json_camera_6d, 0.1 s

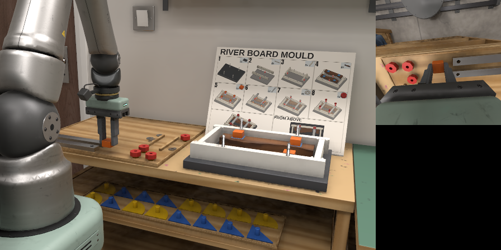R -220 42 1065, -2 96 27, -92 -12 36, 27. Base. Camera 375, 2 -96 -27
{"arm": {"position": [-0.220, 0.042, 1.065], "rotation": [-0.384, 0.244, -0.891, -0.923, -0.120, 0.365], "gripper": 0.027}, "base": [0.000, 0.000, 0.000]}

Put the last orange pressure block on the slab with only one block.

{"arm": {"position": [-0.177, 0.024, 1.051], "rotation": [-0.385, 0.242, -0.891, -0.923, -0.120, 0.366], "gripper": 0.000}, "base": [0.000, 0.000, 0.000]}
